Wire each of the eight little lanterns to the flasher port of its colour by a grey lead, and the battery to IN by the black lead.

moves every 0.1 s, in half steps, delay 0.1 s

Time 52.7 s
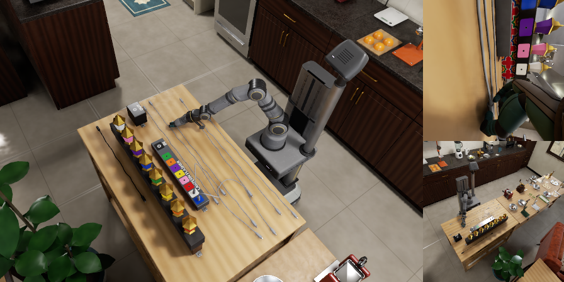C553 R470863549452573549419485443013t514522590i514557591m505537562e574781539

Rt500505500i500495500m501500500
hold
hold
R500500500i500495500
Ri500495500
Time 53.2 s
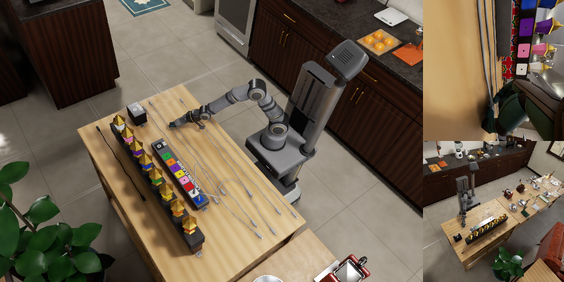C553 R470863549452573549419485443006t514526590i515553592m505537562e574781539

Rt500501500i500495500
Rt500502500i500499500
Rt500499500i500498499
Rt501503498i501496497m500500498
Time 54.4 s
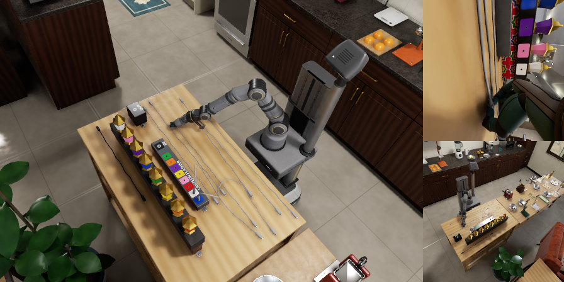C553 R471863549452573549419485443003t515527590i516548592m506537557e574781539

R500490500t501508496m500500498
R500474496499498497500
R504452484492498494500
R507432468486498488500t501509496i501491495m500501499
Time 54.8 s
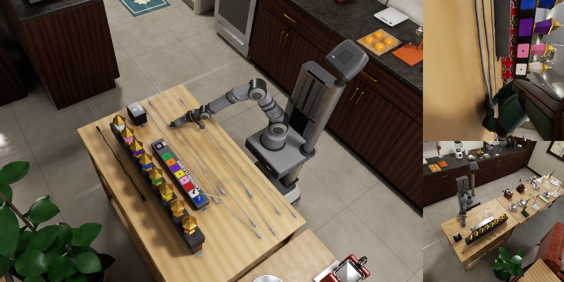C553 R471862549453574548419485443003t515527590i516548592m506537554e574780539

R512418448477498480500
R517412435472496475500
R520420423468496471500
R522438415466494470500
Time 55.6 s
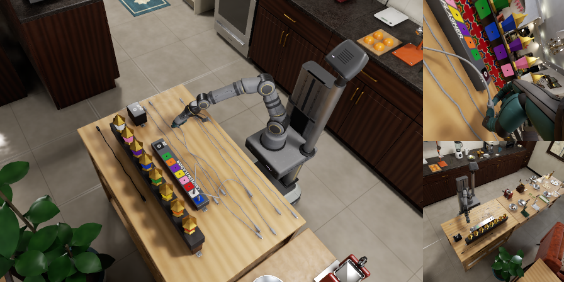C553 R476842528472593523418489443003t515527590i515548592m506538553e583776544

R524494402464496469500
R524494402466494470500
R526494403465496472500
R524492402465494472500
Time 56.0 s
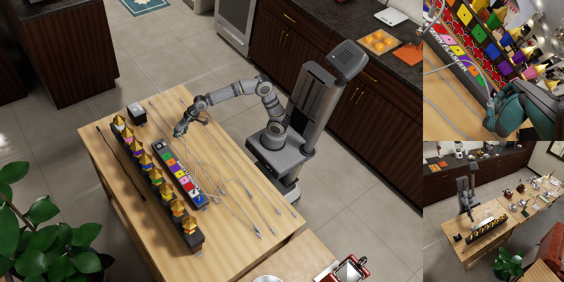C553 R482841509492600500418493443003t515527590i515548592m506538553e580777543

R524494402464496469500
R524494402464494469500
R524496402464496469500
R526496403463496471500
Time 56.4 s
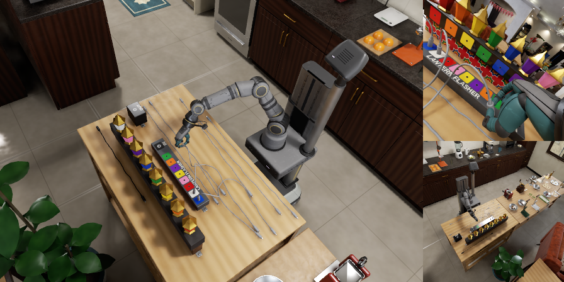C553 R487839491510597480419496442003t515527590i515548592m506538553e575780543

R526496403464496469500
R526496403464494469500
R524496402466496470500
R524498402465496472500
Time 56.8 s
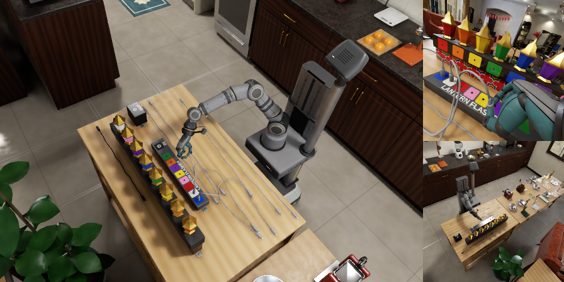C553 R492838474527588461420498441003t515527590i515548592m506538553e569785542

R519508402469496473500
R516518405469496476500
R509528411477496480500
R505534422481498484500
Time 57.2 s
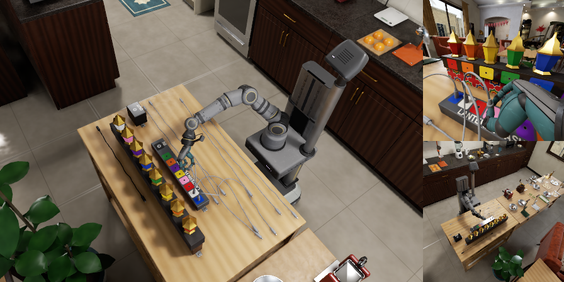C553 R496839457542574446421500439003t515527590i515548592m506538553e562791539

R499534439
R497532456494500495500
R495522473
R498514486
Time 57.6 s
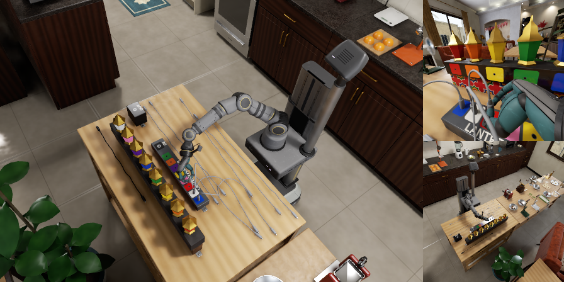C553 R496844446547566441422501438003t515527590i515548592m506538553e556798535

R498506495
hold
hold
hold
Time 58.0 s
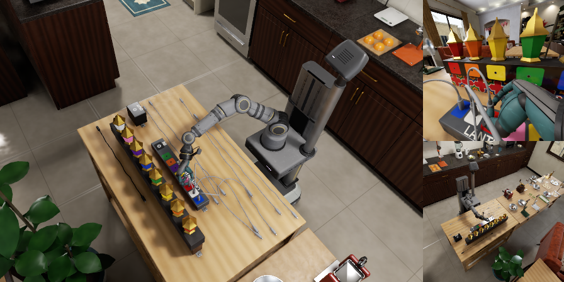C553 R496846444548565441422501438003t515527590i515548592m506538553e555800533

R499506502498500504500
R499512502497500505500
R499516502
R499514502
R500512500
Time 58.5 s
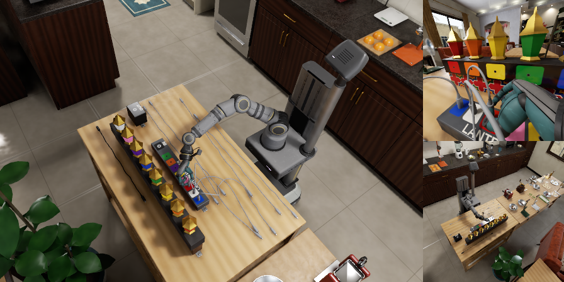C553 R496848444546565440422498438003t515527590i515548592m506538553e555801534

R500510500
R500508500
R500508500
hold
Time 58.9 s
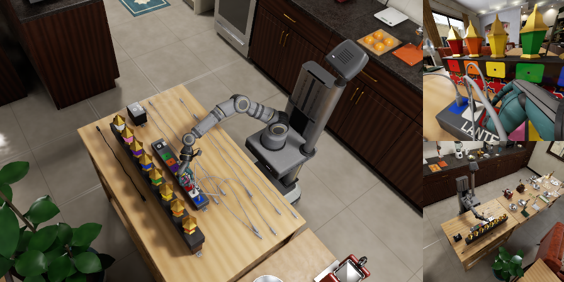C553 R496849444546565440422498438003t515527590i515547592m506538553e555801535

Rt500510496i502490495
hold
R500502500
R500492500
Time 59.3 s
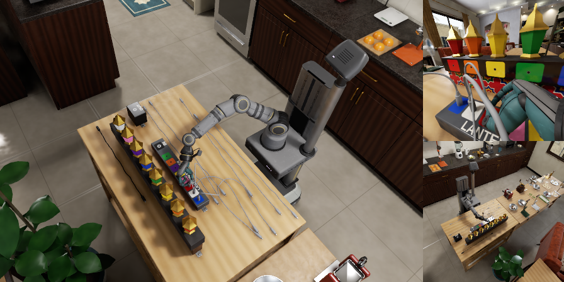C553 R496849444546565440422498438002t515527590i515547592m506538553e555801535

R503476504
R508454515
R512436535502500501500
R513438560510500507500
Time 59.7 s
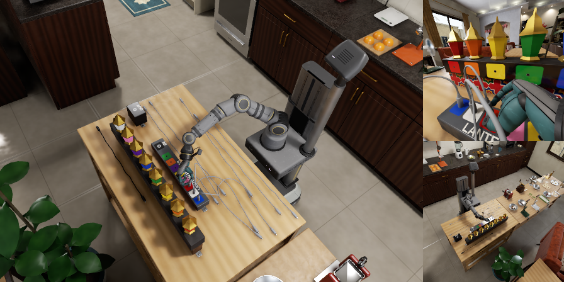C553 R496846445546565440422498438002t515528591i515547593m506538553e556800535

R510450583522502515500
R503472593530502521500e551444528
R498488595535502524500t501511495i502489494e550450520
R492500592539500526500e545458513
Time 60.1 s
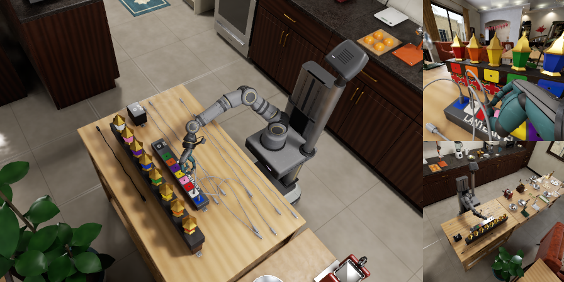C553 R498838457540574446421498439002t515528591i515547593m506538553e564790540

R491504591540500527500
R491504591539502528500t501507497i500493496
R491504589538502528500
R491504576533502523500
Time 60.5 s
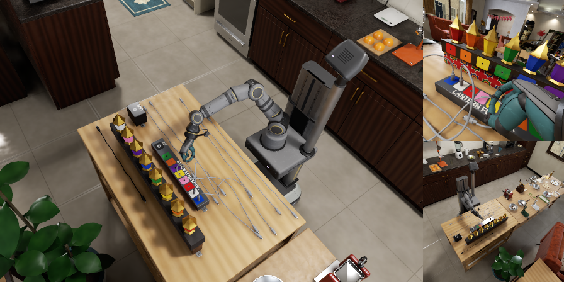C553 R496838473527589464421500439000t515533589i518541590m506538553e571783542

R495502547t501508496
R497502521i501492495
hold
Rt501506498i501494497m500501498
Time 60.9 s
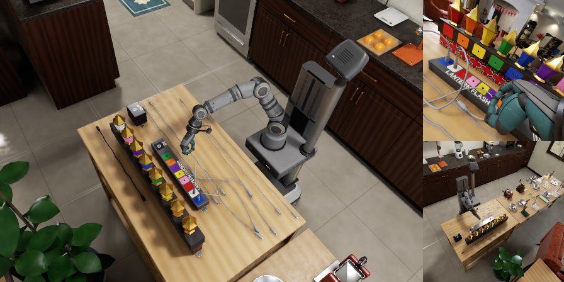C553 R495839483518596477420500439000t515533589i517542591m506538553e576779541

Rt501502500i501498499m500500498
R496502498500504500500i500499499m499500500
R492504494502508501500i500501500m500499504
R486508488504514502500t500498500i499506500m500498507
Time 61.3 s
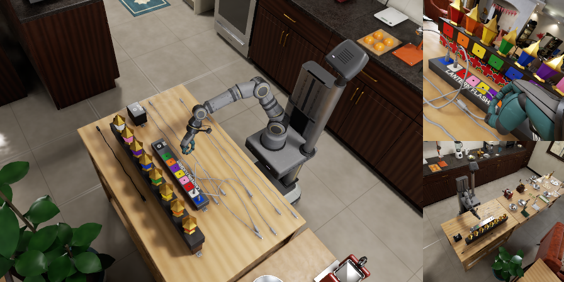C553 R494839483518596477420500440000t514533590i516542591m505538552e576779541

R481512484504516502500t500500501i500503500m500499509
R478514482504520502500t500496500i499506500
R477516484504520502500t500499500i500502500
R478514482504522502500t500496500i499504500m500500502
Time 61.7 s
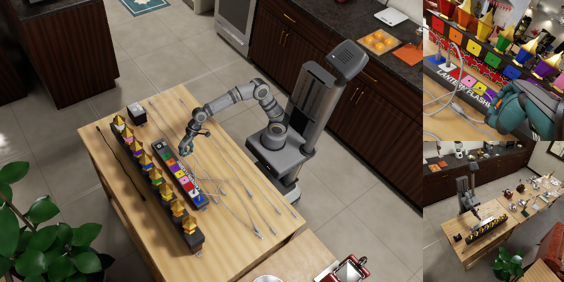C553 R492841481515596478415501447000t515532591i516547592m505536560e575779539

R478514482503520504500t500499500i500501500m500500501
R478514482503520504500t500496500i499504500
R478514482504520504500t500499500i500501500
R478514482505522503500t500496500i499504500
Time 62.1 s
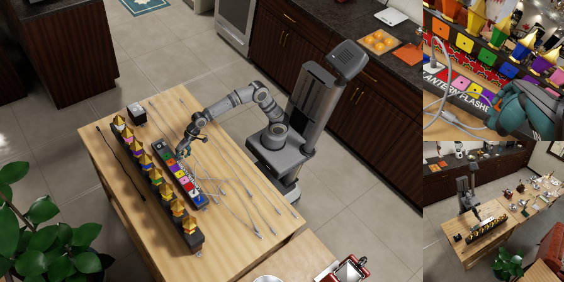C553 R488844478511597478409501458001t514529590i515550592m505536562e574780534

R478514482505522503500t500499500i500501500
R479512483504518502500t500496500i500503500
R482510487501516503500i500502500
R487506489501510503500
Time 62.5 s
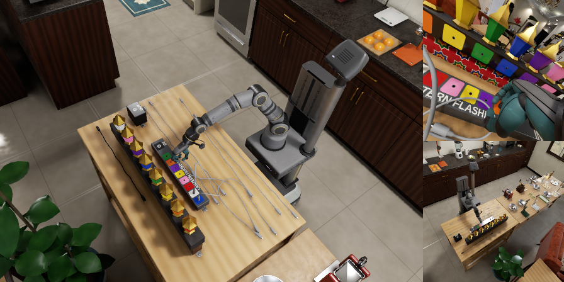C553 R484846475507598480405501469006t514527590i515553592m505536562e573781529

Rt500499500
hold
hold
hold
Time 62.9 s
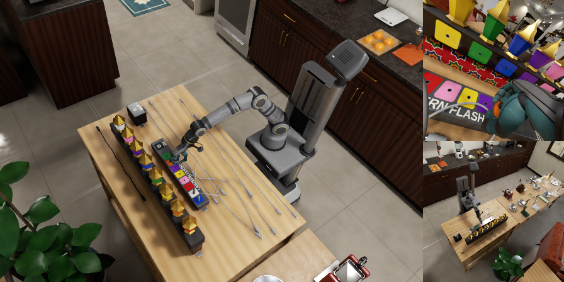C553 R482847474505598480404500473009t514524590i515555592m505536562e572782527

R499508502
R497516501
R497522501501500498500
R496520498
R496520498
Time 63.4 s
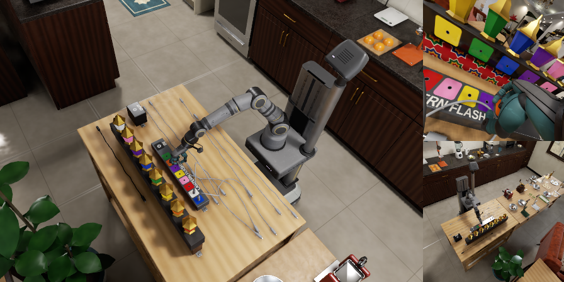C553 R482849474505598480404500473009t514524590i515555592m505536562e572782527

R496518498
R498514499
hold
hold
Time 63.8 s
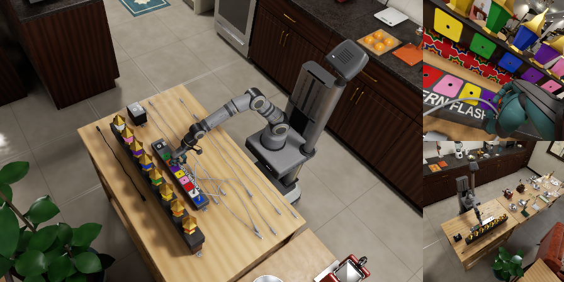C553 R482853474506598480404500473009t514524590i515555592m505536562e570783526

hold
Rt500505500i500495500
hold
Ri500495500
Ri501495500
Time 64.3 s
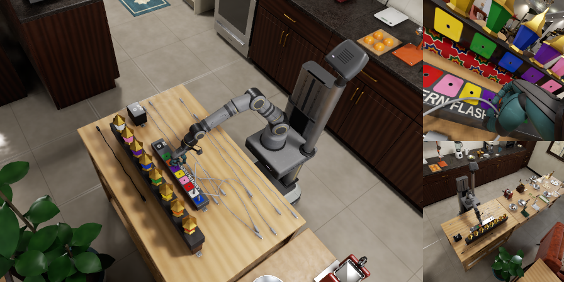C553 R482853474506598480404500473004t514527590i515551592m505536562e570783526

Ri500495500
Rt500501500i501495500
Rt500503500i501495499
Rt500504500
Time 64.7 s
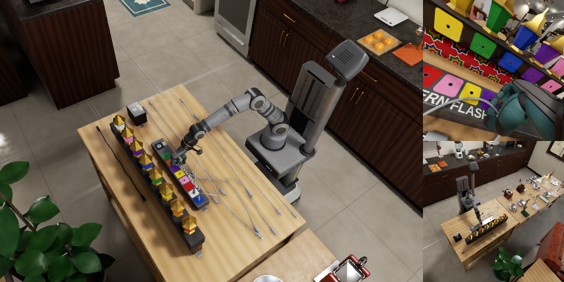C553 R482853474506598480404500473000t514529590i515546592m505536562e570783526

Rt500504500i500495499
Rt500504500
Rt500501499i500498499
Rt501505497i501495496m500500499
Rt502508496i502492495m500500497
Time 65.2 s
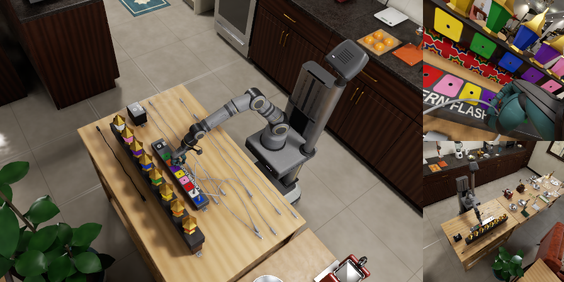C553 R482853474506598480404500473000t514531592i516544593m505536562e570783526

Rt501509496i502492495
Rm500500497
Rm500500497
hold
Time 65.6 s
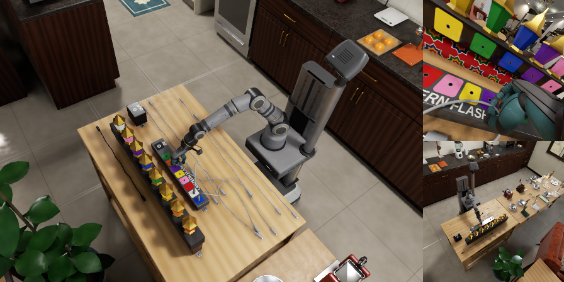C553 R482853474506598480404500473000t515532591i516544592m505536559e570783526

Rm500500497
hold
Rm500500497
R502492501
R504478504
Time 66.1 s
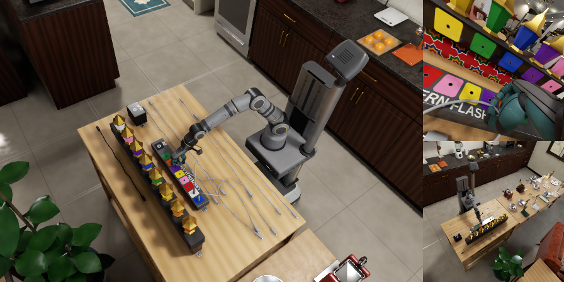C553 R482853474506598480404500473000t515532591i516544592m505537555e570783526

R509462513m500501499
R512448526502496501500m500501499
R516442544504492502500
R519438561505488503500
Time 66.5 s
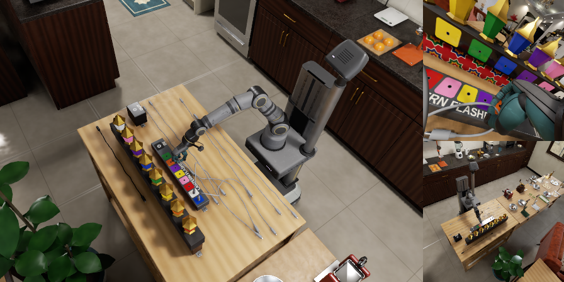C553 R483847476506598481404500472000t515532591i516544592m505537553e573781527

R523440571507486504500
R523440576508484502500
R522442578508484502500
R522444578508484502500
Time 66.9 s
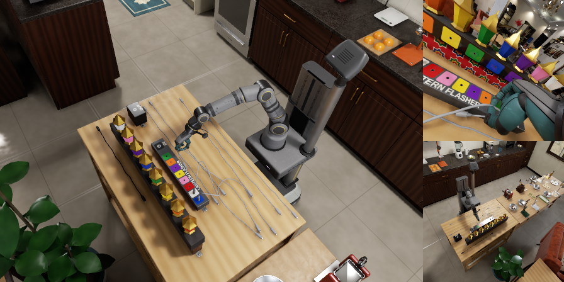C553 R487836488505599485406499465000t515532591i516544592m506538553e580777533

R524448577507484504500
R526454578507484504500
R526460578507482504500
R527464576508482502500
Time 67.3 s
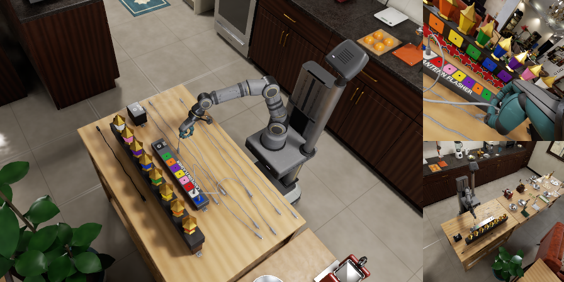C553 R491828501504599489410499456000t515532591i516544592m506538553e587773537

R526468573510482503500
R526472573510484503500
R524476565507484504500
R520480554505488503500
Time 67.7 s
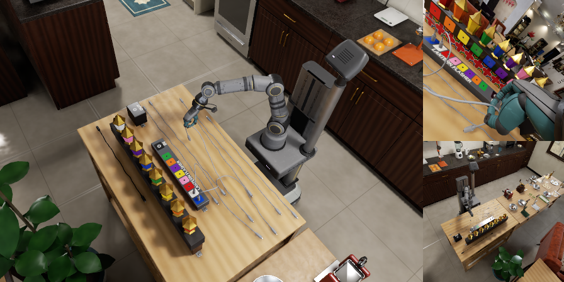C553 R496822514503600495415500447000t515532591i516544592m506538553e592771538

R514486536504490500500
R508492520
hold
hold
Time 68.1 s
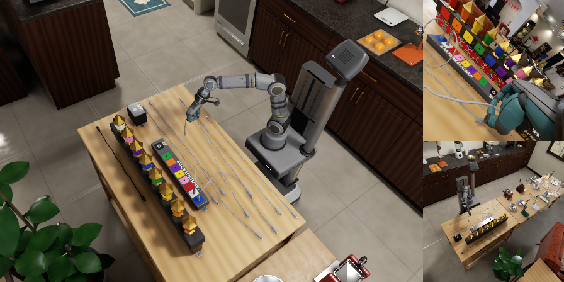C553 R498820520502600497418500442000t515532591i516544592m506538553e595771538

hold
hold
hold
hold
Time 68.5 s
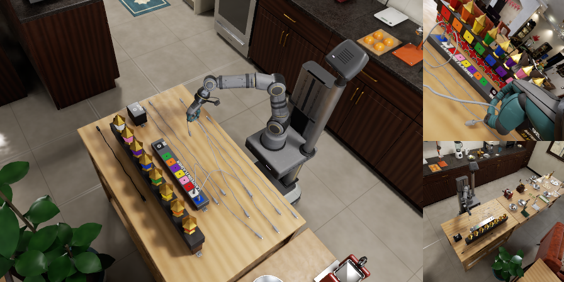C553 R498820520503600497418501442000t515532591i516544592m506538553e595771538

hold
hold
hold
hold
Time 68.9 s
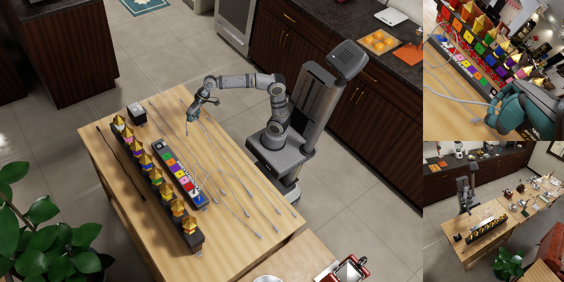C553 R498820520503600497418501442000t515532591i516544592m506538553e595771538

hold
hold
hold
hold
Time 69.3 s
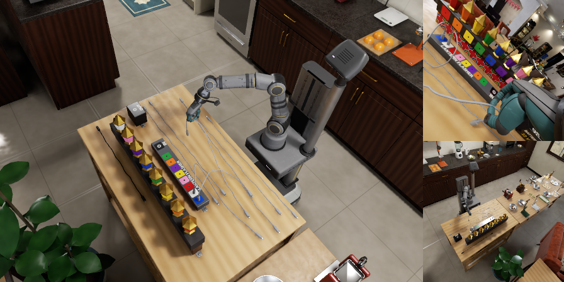C553 R498820520503600497418501442000t515532591i516544592m506538553e595771538

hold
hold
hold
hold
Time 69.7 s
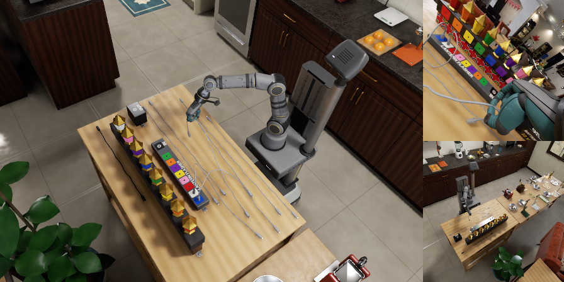C553 R498820520503600497418501442000t515532591i516544592m506538553e595771538

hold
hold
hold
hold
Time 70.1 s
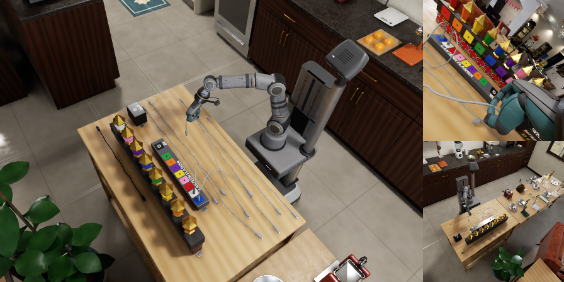C553 R498820520503600497418501442000t515532591i516544592m506538553e595771538

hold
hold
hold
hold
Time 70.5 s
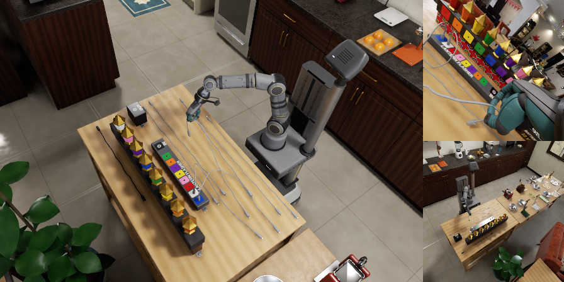C553 R498820520503600497418501442000t515532591i516544592m506538553e595771538

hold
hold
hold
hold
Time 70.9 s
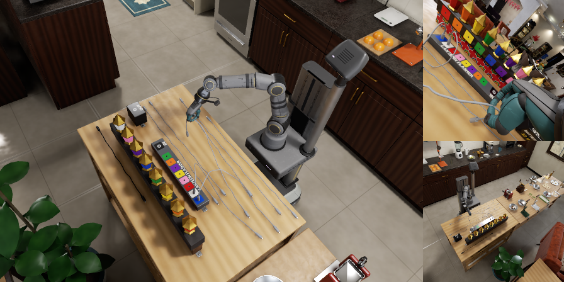C553 R498820520503600497418501442000t515532591i516544592m506538553e595771538

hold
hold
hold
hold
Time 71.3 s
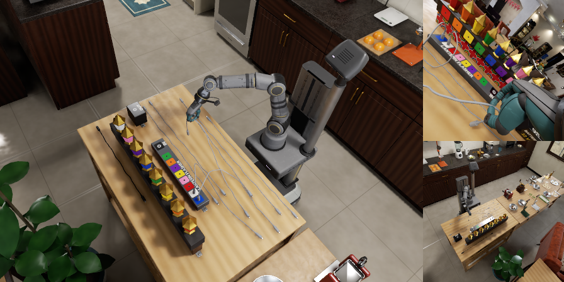C553 R498820520503600497418501442000t515532591i516544592m506538553e595771538

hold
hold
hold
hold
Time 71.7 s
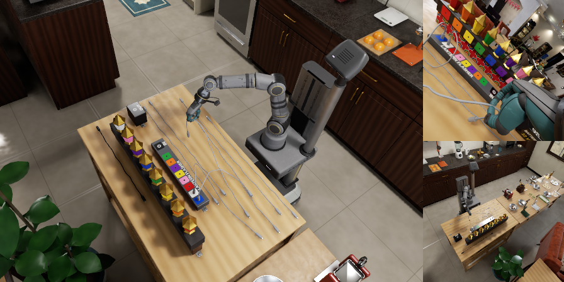C553 R498820520503600497418501442000t515532591i516544592m506538553e595771538

R501502498
R506510492501500503500t501509495i502491494
R514518480504500504500
R521528470508500506500
